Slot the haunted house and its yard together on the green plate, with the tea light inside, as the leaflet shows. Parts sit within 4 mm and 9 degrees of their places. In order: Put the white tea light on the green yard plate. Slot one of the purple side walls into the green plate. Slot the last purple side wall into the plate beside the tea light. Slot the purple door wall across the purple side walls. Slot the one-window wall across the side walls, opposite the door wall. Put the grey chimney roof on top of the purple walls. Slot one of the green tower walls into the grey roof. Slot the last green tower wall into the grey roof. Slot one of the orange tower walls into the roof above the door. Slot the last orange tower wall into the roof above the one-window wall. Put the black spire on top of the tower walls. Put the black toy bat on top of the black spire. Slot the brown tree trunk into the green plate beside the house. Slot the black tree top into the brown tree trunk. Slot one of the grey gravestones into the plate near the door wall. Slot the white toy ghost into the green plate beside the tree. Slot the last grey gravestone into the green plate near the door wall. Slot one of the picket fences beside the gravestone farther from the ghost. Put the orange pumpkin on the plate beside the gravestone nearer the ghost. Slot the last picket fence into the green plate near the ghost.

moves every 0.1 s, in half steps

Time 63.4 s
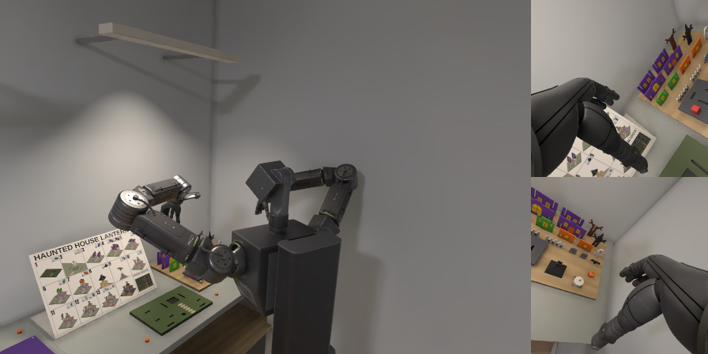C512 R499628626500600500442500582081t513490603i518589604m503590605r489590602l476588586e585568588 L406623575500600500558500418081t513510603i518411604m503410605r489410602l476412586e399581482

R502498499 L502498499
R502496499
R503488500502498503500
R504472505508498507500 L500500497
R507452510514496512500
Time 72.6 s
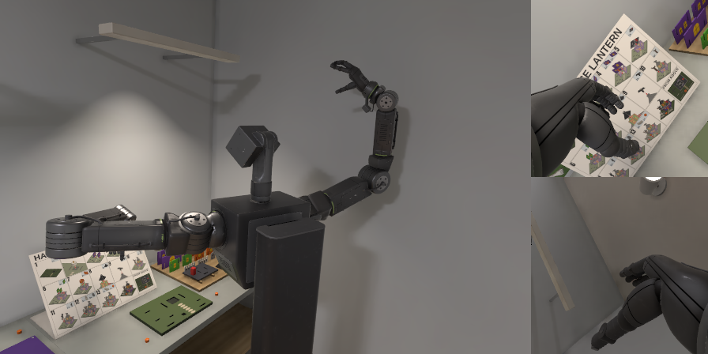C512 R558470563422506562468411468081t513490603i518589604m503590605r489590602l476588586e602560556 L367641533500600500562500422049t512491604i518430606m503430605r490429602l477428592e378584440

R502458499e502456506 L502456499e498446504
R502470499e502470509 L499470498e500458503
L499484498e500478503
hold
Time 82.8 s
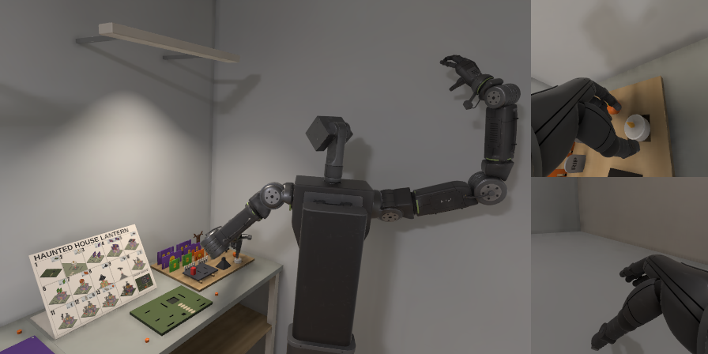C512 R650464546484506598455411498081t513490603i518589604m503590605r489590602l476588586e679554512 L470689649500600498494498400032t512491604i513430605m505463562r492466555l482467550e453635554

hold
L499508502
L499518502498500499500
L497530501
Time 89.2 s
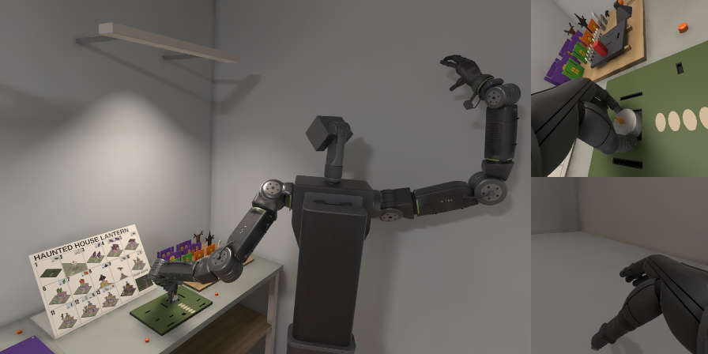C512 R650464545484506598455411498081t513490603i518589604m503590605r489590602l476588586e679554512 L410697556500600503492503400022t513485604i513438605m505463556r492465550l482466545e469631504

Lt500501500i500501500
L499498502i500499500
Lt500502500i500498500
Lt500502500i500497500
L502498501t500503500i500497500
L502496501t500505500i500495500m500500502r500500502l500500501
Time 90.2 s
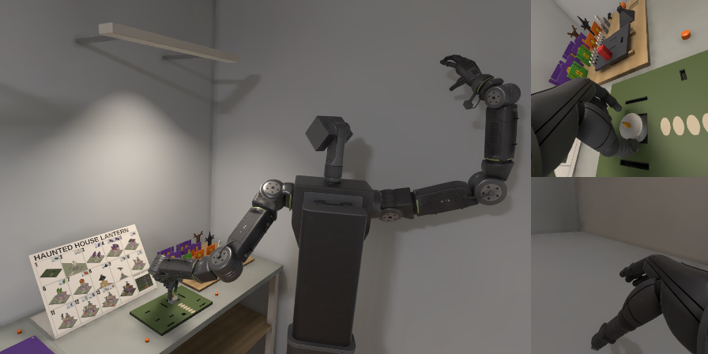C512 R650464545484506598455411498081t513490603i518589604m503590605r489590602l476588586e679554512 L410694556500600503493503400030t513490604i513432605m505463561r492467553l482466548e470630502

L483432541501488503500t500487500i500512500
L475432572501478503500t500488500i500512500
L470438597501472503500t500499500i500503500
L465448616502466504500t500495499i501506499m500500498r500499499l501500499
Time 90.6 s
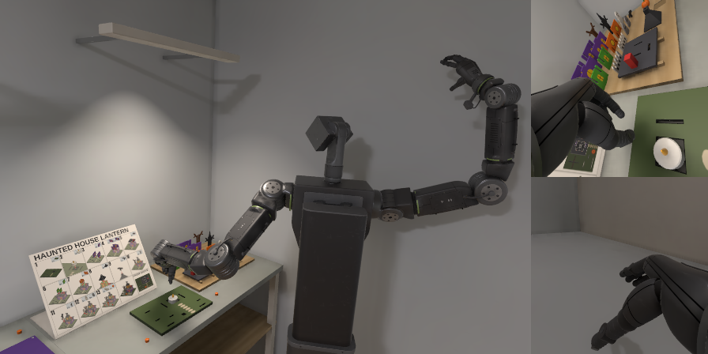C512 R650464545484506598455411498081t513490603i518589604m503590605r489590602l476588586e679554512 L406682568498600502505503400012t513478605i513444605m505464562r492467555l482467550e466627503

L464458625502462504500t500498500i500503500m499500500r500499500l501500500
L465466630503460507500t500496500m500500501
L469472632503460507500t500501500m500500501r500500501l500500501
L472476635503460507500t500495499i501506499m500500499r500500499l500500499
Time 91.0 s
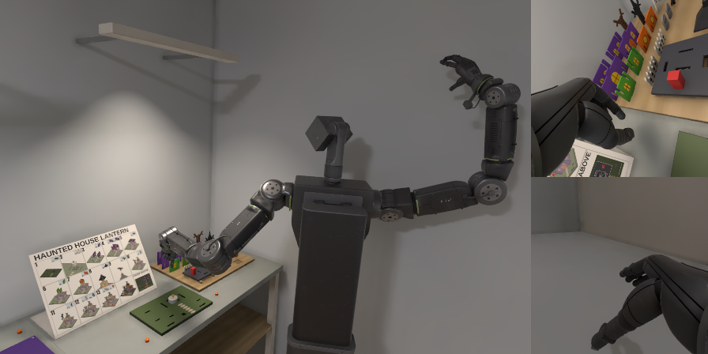C512 R650464545484506598455411498081t513490603i518589604m503590605r489590602l476588586e679554512 L400676590495600502528504404008t513476604i513447605m505464562r492466555l482467550e459628512

L475482637501460506500t500499500i500502500m500499500r500500501l500500501
L477486638501460506500t500495499i501505498m500500499r500500499l500500499
L480490637500458507500t500501500i500497500m500500501r500500501l500500501
L484492638500458507500
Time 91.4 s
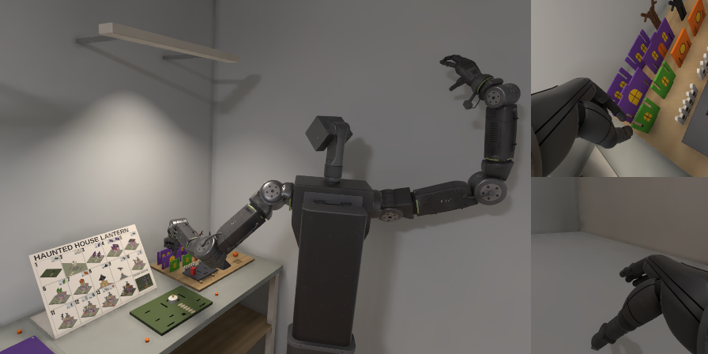C512 R650464546484506598455411498081t513490603i518589604m503590605r489590602l476588586e679554512 L396674612492600501549505413003t513473604i514450604m505463562r492466555l482467550e453632528

L486494639500458507500t500502501i499496501
L491498639500460507500
L493500639500460507500
L498504639498460506500
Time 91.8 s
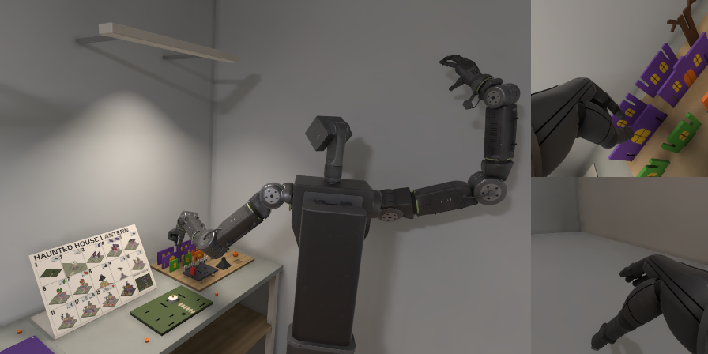C512 R650464546484506598455411498081t513490603i518589604m503590605r489590602l476588586e679554512 L395674635489599498568506427007t513474605i513447605m505463563r492466556l482467550e451634550

L499506638497460508500
L503512631497462508500
L505514620498466506500
L507518595498474503500
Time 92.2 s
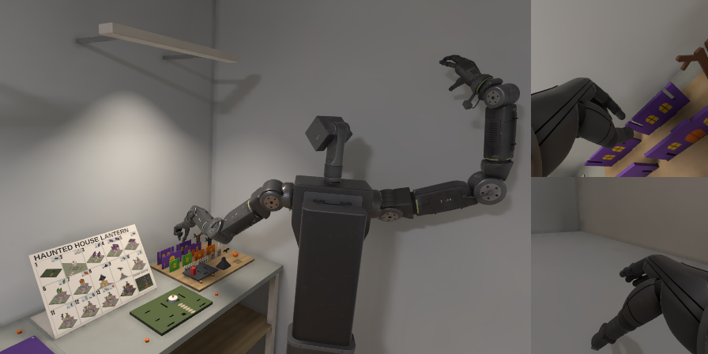C512 R650464546484506598455411498081t513490603i518589604m503590605r489590602l476588586e679554512 L394677657487599494582508443006t513474605i513447605m505463563r492466556l482467550e456631577

L509522568498482503500
L507516538499490502500
hold
hold
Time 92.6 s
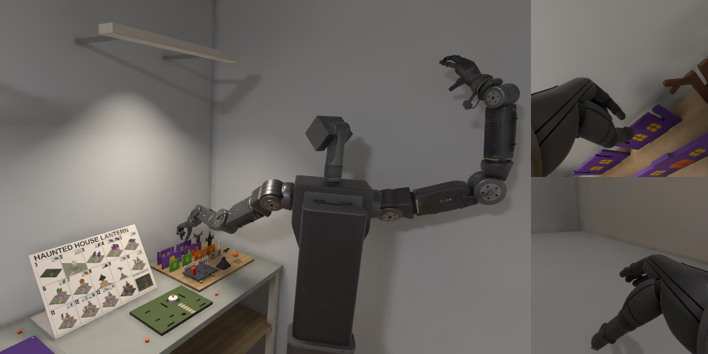C512 R650464546484506598455411498081t513490603i518589604m503590605r489590602l476588586e679554512 L395679663486599492585508449006t513474605i513447605m505463563r492466556l482467550e460625591

L503500499
hold
hold
hold
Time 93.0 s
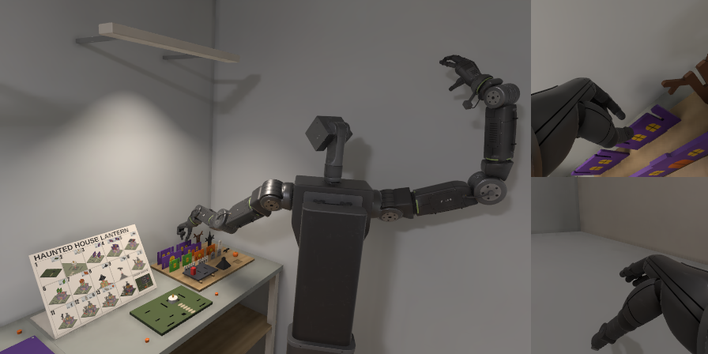C512 R650464546484506598455411498081t513490603i518589604m503590605r489590602l476588586e679554512 L395679664486599493585508448006t513474605i513447605m505463563r492466556l482467550e460625591

hold
L501498496
L502498494
hold
hold
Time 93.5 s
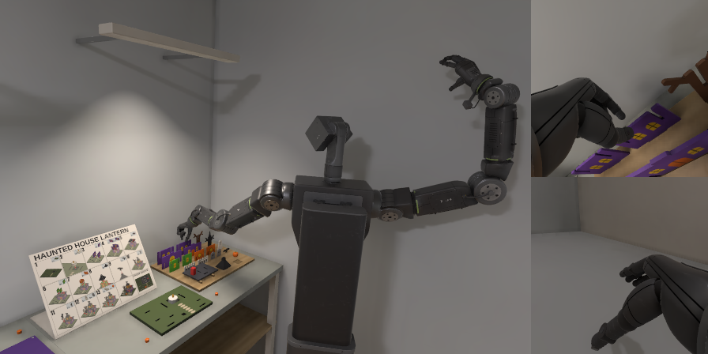C512 R650464546484506598455411498081t513490603i518589604m503590605r489590602l476588586e679554512 L396679663486599493585508448006t513474605i513447605m505463563r492466556l482467550e460625590

hold
L501508498
L500516500
L500526500
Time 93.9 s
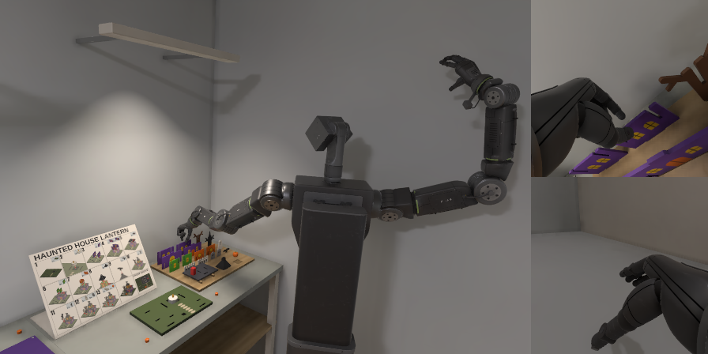C512 R650464546484506598455411498081t513490603i518589604m503590605r489590602l476588586e679554512 L396680663486599493585508448006t513474605i513447605m505463563r492466556l482467550e460625591

L500530500t500496500i500502500
L499526497t500494500i501504500
L499518497
L499512497t500495500i501504500
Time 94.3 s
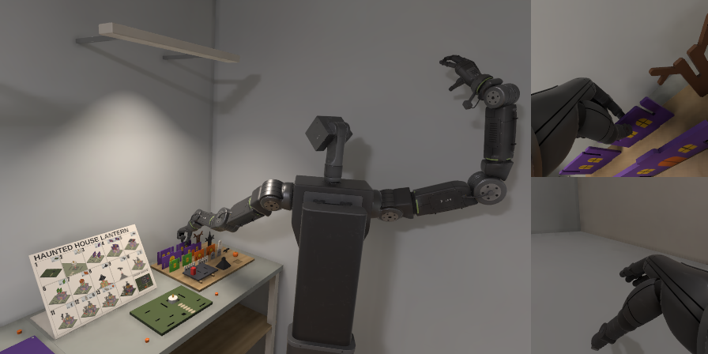C512 R650464546484506598455411498081t513490603i518589604m503590605r489590602l476588586e679554512 L396685663486599493585508448000t513469605i514451605m505463563r492466556l482467550e461624593

Lt500495500i500504500
Lt500495500i500504500
Li500505500
L501496498t500496498i500504498m500500499r500500499l500500499
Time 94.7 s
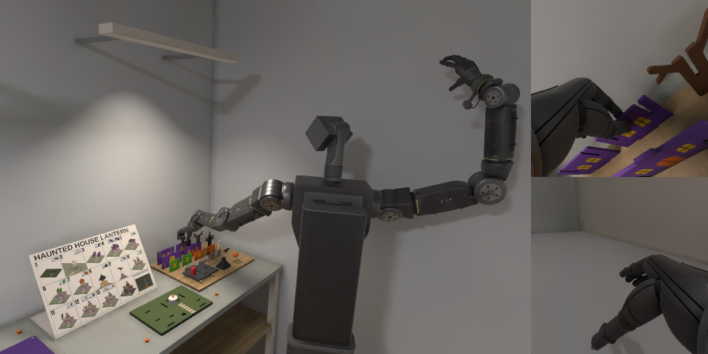C512 R650464546484506598455411498081t513490603i518589604m503590605r489590602l476588586e679554512 L396686663486599493585508448000t513466605i513453606m505463563r492466556l482467550e461623594

L499492497t500494497i501506497m500500497r500500497l500500498
L499476497
L499456497t500491498i501508498m500500497l500500498
L499428497t501492498m500500497r500500498l500500498
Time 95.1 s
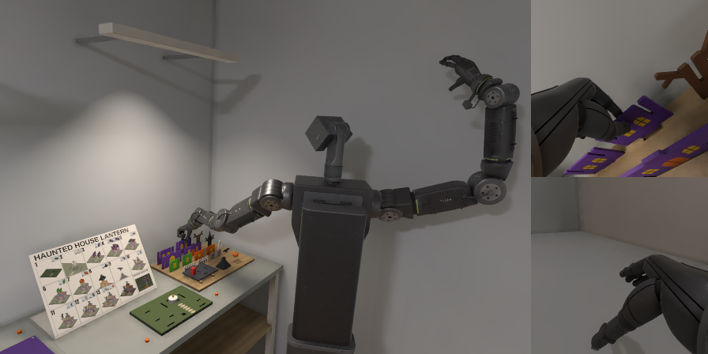C512 R650464546484506598455411498081t513490603i518589604m503590605r489590602l476588586e679554512 L396683663486599493585508449000t512466604i514453605m505463560r492466553l482467548e461625592

L499406497r500500498
L497400491498498499500
L491406480496496495500m500500498r500499498l500499498
L479416455491488492500
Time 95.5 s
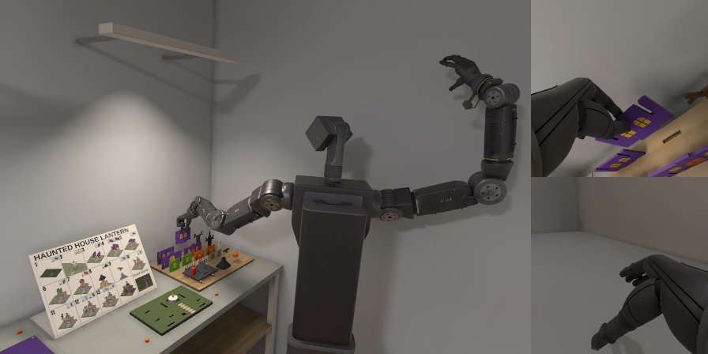C512 R650464546484506598455411498081t513490603i518589604m503590605r489590602l476588586e679554512 L395667662487599492586507449000t512466605i513453606m505463557r492466551l482467546e457625588

L468428432489482488500
L463442414485476486500
L461454410485474486500e430446443
L463466402484470487500e396396418
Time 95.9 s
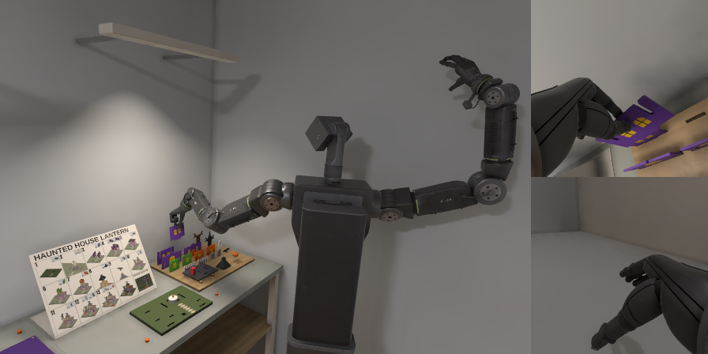C512 R650464546484506598455411498081t513490603i518589604m503590605r489590602l476588586e679554512 L389656648496599483592497461000t513466605i513453606m505463556r492465550l482466545e451621582

L466476387482464488500e388360408
L471486372479458489500e411356421
L479490367479454491500e438364434
L485490373482454495500e458366454
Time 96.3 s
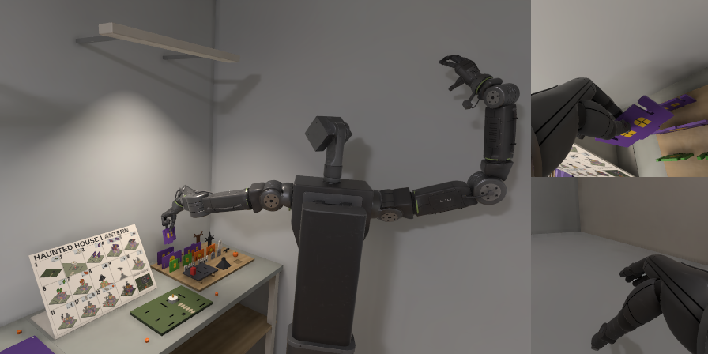C512 R650464546484506598455411498081t513490603i518589604m503590605r489590602l476588586e679554512 L385654631505596474597489480000t513466605i513453606m505463556r492465550l482466545e435599568

L496494385484456499500
L507498395487456501500
L516500398488456504500
L520502396490452508500
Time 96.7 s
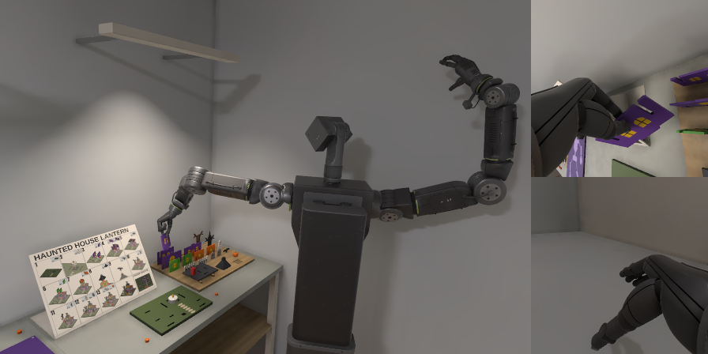C512 R650464546484506598455411498081t513490603i518589604m503590605r489590602l476588586e679554511 L386654611512594468599490508000t513466605i513453606m505463556r492465550l482466545e432575566

L524506397492452509500
L529510397495452511500
L535512401496454514500
L541514407497454515500
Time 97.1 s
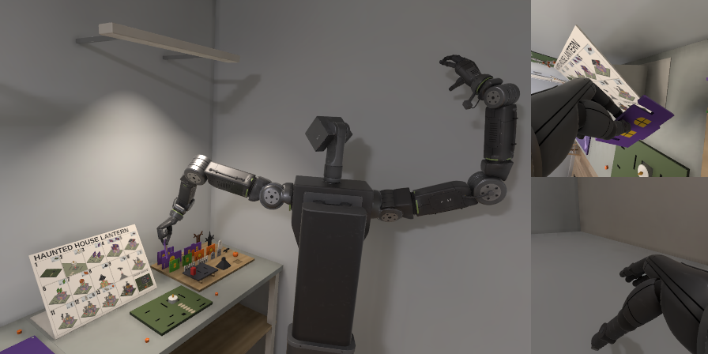C512 R650464546484506598455411498081t513490603i518589604m503590605r489590602l476588586e679554511 L392656594514594469594497534000t513466605i513453606m505463556r492465550l482466545e434564566

L547518413499454516500
L551520418501454517500
L556524422502454516500e507480504
L558528426504454517500
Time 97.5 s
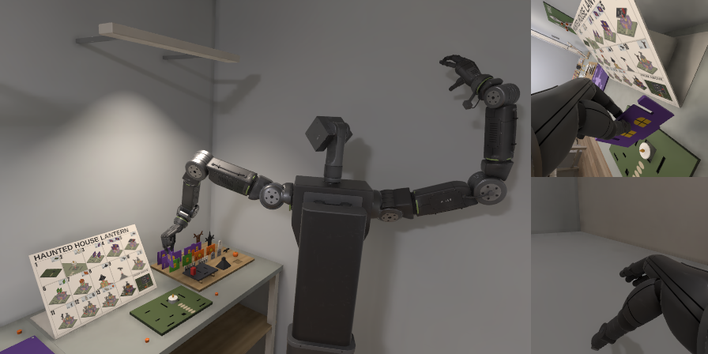C512 R650464546484506598455411498081t513490603i518589604m503590605r489590602l476588586e679554511 L401660581513595473582505557000t513466605i513453606m505463556r492465550l482466545e435559566

L561532428506456516500
L564538432508456517500
L566546435510456518500
L564556439509460515500
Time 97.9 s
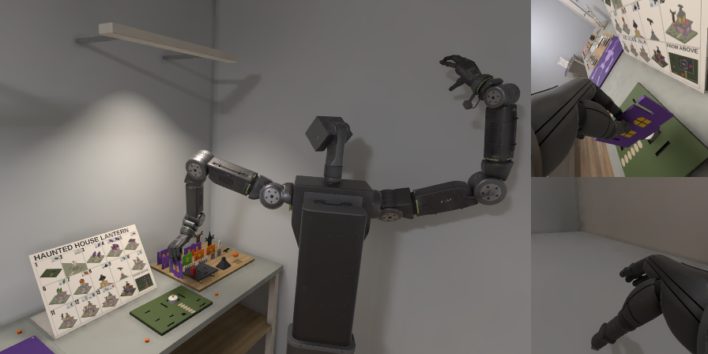C512 R650464546484506598455411498081t513490603i518589604m503590605r489590602l476588586e679554511 L411667570509598480564509576000t513466605i513453606m505463556r492465550l482466545e435559566

L553568451508468513500
L539574466506476509500
L522570481504486505500
L511556490
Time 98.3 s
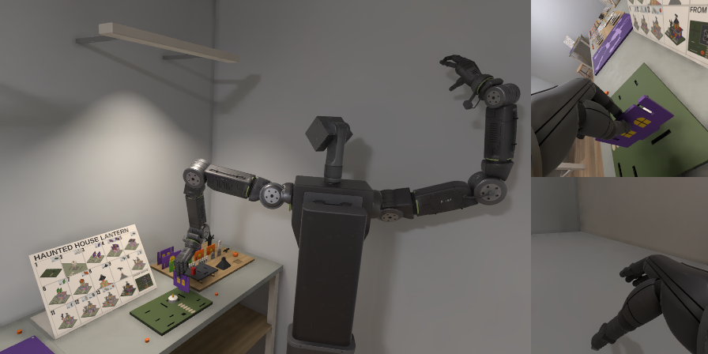C512 R650464546484506598455411498081t513490603i518589604m503590605r489590602l476588586e679554511 L417679565506599485553510584000t513466605i513453606m505463556r492465550l482466545e433567565

L504534498
L503516499
hold
hold
hold
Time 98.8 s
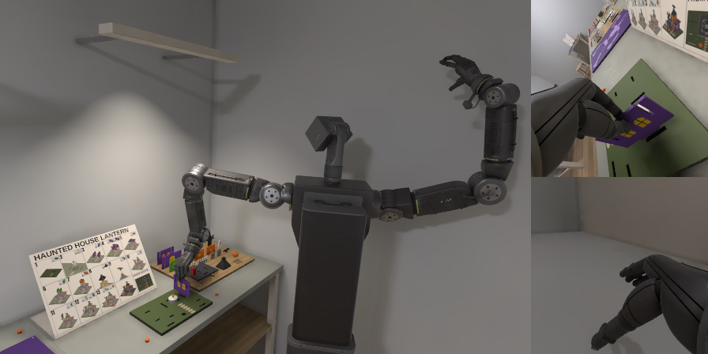C512 R650464546484506598455411498081t513490603i518589604m503590605r489590602l476588586e679554511 L418682564506599485552510585000t513466605i513453606m505463556r492465550l482466545e432572564

hold
hold
hold
L499498502
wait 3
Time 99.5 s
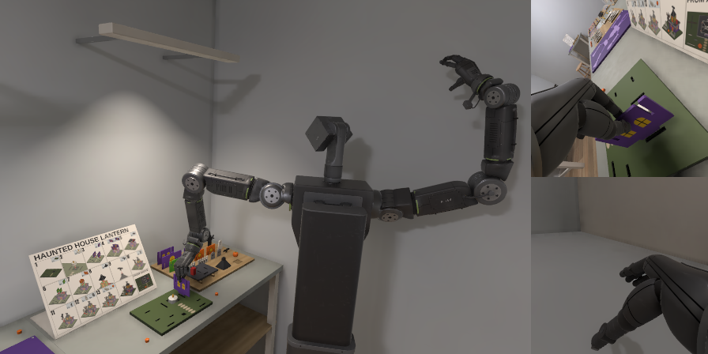C512 R650464546484506598455411498081t513490603i518589604m503590605r489590602l476588586e679554511 L417682565506599485552510585000t513466605i513453606m505463556r492465550l482466545e432572564

L501506503499498502500
L501512506496496502500
L501516506
L502518504
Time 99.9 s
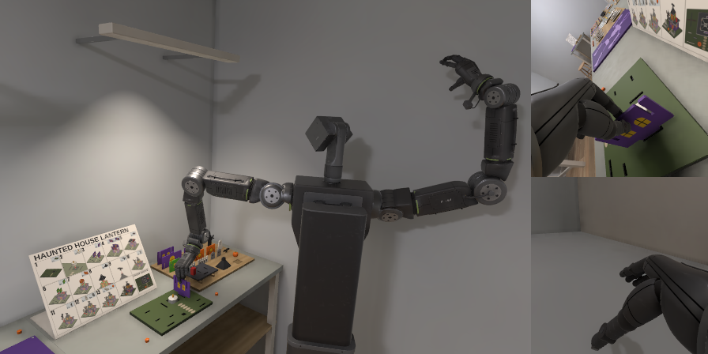C512 R650464546484506598455411498081t513490603i518589604m503590605r489590602l476588586e679554511 L417684565506598483551511585000t513466605i513453606m505463556r492465550l482466545e432575564

L502516501
L501514498
L500508500
L500504500
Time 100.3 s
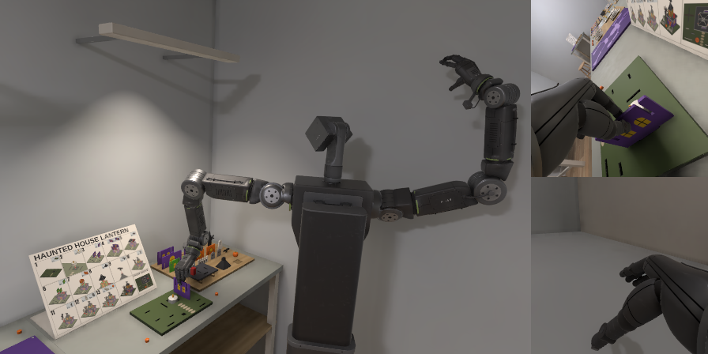C512 R650464546484506598455411498081t513490603i518589604m503590605r489590602l476588586e679554511 L417686565506598483551512585000t513466605i513453606m505463556r492465550l482466545e431578563

hold
hold
Lt501495499i501507498
Lt500498499i500502499
Lt500501500i500499500
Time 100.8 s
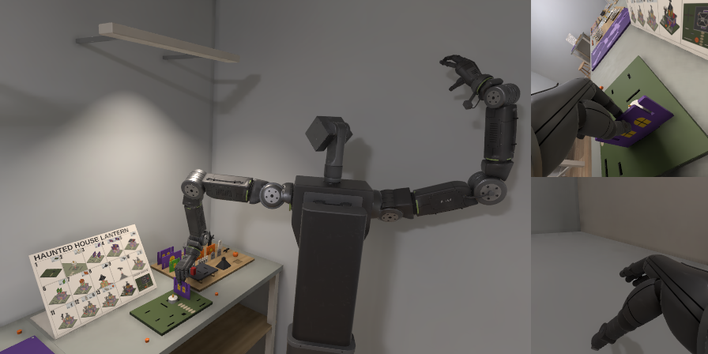C512 R650464546484506598455411498081t513490603i518589604m503590605r489590602l476588586e679554511 L417686566506598483551511585000t512466605i513453606m505463556r492465550l482466545e431578563

Lt500501500i500498500
Lt500502500i500498500
Lt500502500i500497500
Lt500506500i499495500m500500501r500500501l500500501
Lt500506500m500501503r500500502
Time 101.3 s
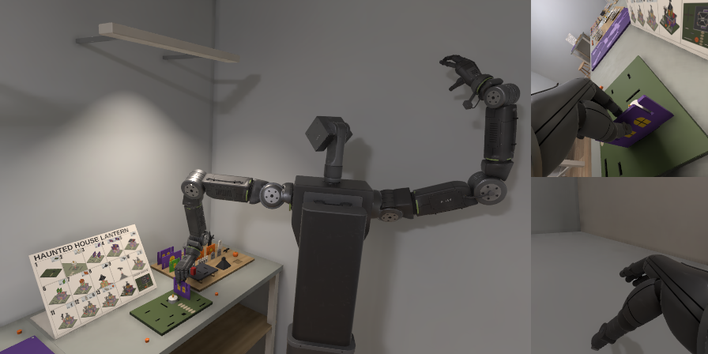C512 R650464546484506598455411498081t513490603i518589604m503590605r489590602l476588586e679554511 L417686566506598483551511585000t512469605i513450606m505463556r492465550l482466545e431578563

Lm500500504l500500502
Li500499499m500500504
Lm500499503r499500502
Lm500500502l500500501
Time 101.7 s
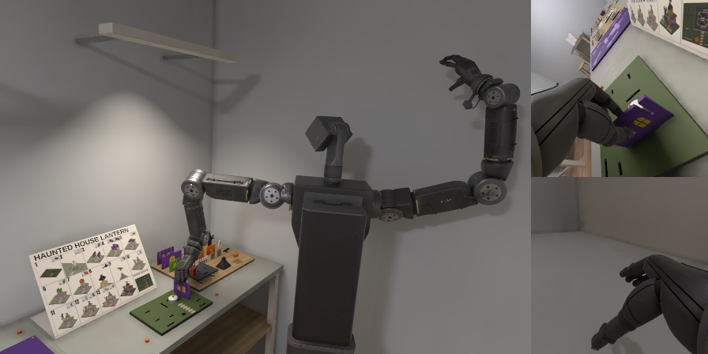C512 R650464546484506598455411498081t513490603i518589604m503590605r489590602l476588586e679554511 L417686566506598483551511585006t512474605i513447605m505463561r492465552l482466547e431578563

Lm500500502l500500501
L500498500r500500502l500500501
L500496500l500500501
L500494500
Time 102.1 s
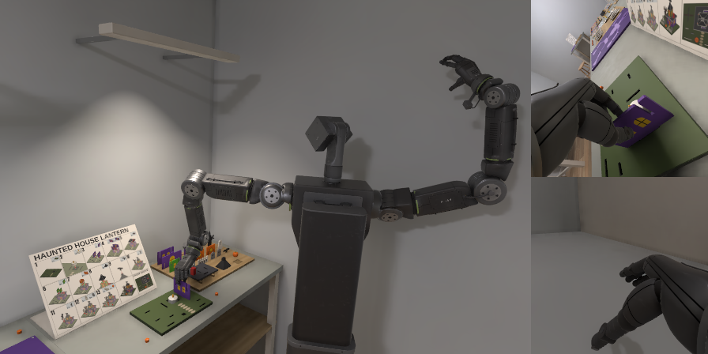C512 R650464546484506598455411498081t513490603i518589604m503590605r489590602l476588586e679554511 L417686566506598483551511585006t512474605i513447605m505463562r491465554l482466548e431578563

L500488500r500501501
L500474500
L499460502500502500500
L490450512500510500500
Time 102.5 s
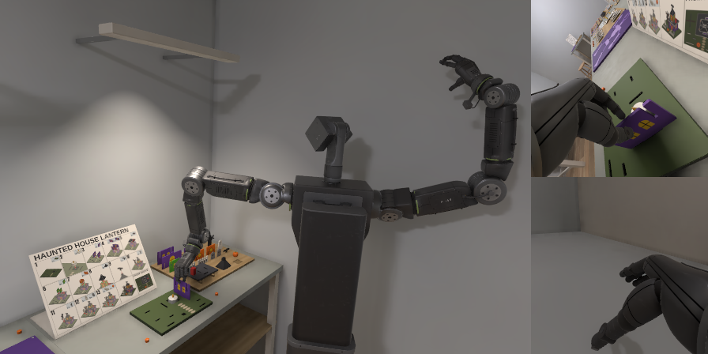C512 R650464546484506598455411498081t513490603i518589604m503590605r489590602l476588586e679554511 L417682566506598484551511585006t512474605i513447605m505463563r491466555l481466549e432574564

L476446525500518500500
L464452541499528497500
L453460553498536496500
L449470560498542496500
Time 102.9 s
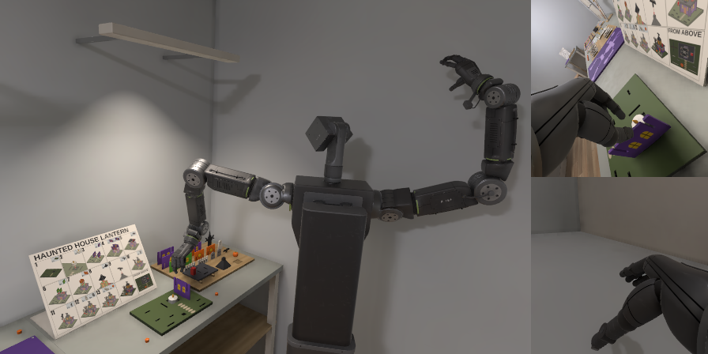C512 R650464546484506598455411498081t513490603i518589604m503590605r489590602l476588586e679554511 L412674571504598483563511577006t512474605i513447605m505463563r491466555l481466549e433567565

L447478563497544498500
L449484564497546498500
L450488565497546498500
L452492567497546498500
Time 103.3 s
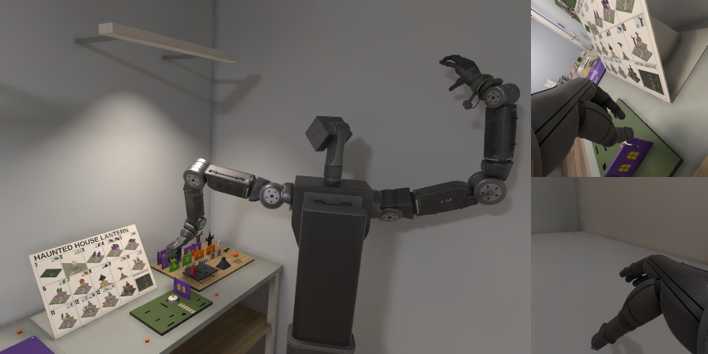C512 R650464546484506598455411498081t513490603i518589604m503590605r489590602l476588586e679554511 L404671581502598480579511561006t512474605i513447605m505463563r491466555l481466549e433568566

L455494569498546499500
L457496570498546499500
L458498573498546499500
L460502572497546498500
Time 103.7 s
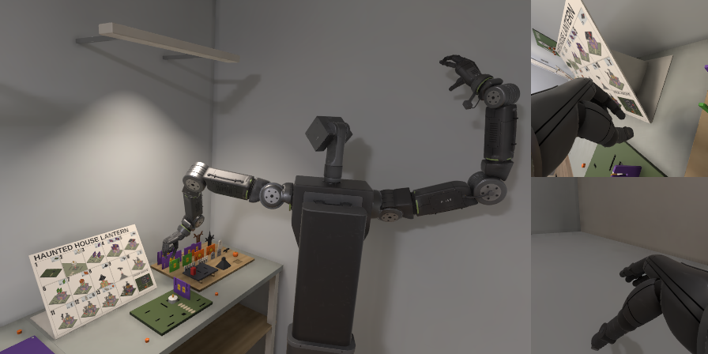C512 R650464546484506598455411498081t513490603i518589604m503590605r489590602l476588586e679554511 L396670592498598478592511537006t512474605i513447605m505463563r491466555l481466549e432572565

L462502573497546498500
L464504574498546499500
L465506575498546499500
L470508576497546501500
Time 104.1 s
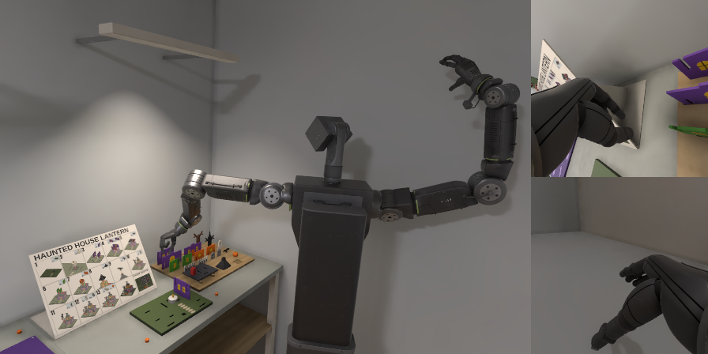C512 R650464546484506598455411498081t513490603i518589604m503590605r489590602l476588586e679554511 L390671605493597477599509512006t512474605i513447605m505463563r491466555l481466549e432580564

L471510577497546501500
L473510578497546501500
L474512581497546501500
L475516582497546501500
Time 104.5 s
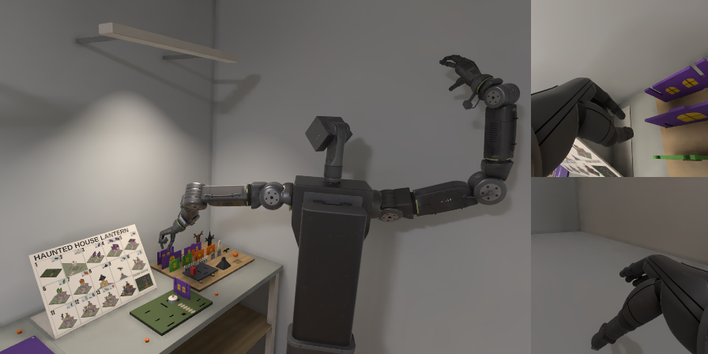C512 R650464546483506598455411498081t513490603i518589604m503590605r489590602l476588586e679554511 L384672620487597477598509482006t512474605i513447605m505463563r491466555l481466549e432592563

L478518581497546501500
L482522579499544502500
L485524574499542502500
L490528560499534502500
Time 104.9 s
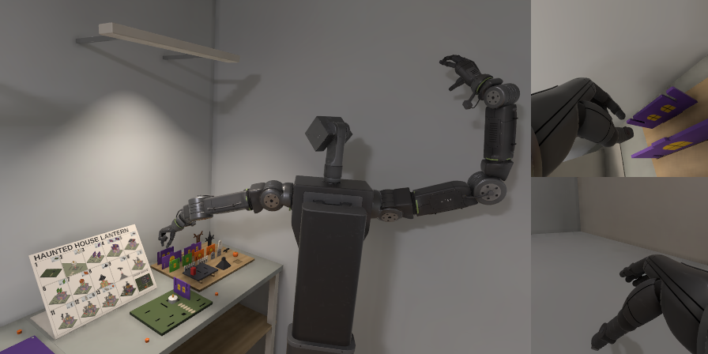C512 R650464546484506598455411498081t513490603i518589604m503590605r489590602l476588586e679554511 L380675633482596479590508458006t512474605i513447605m505463563r491466555l481466549e436605568

L493528543499526502500
L498522525
hold
hold
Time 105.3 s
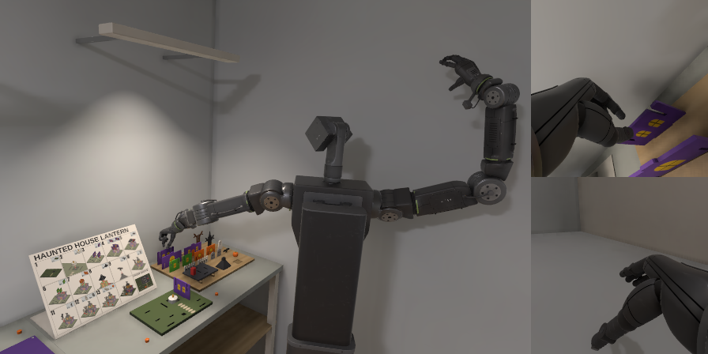C512 R650464546484506598455411498081t513490603i518589604m503590605r489590602l476588586e679554511 L379679639479596481585508448006t512474605i513447605m505463563r491466555l481466549e440610573

L502500501
hold
hold
L501506498
L501514498502502501500
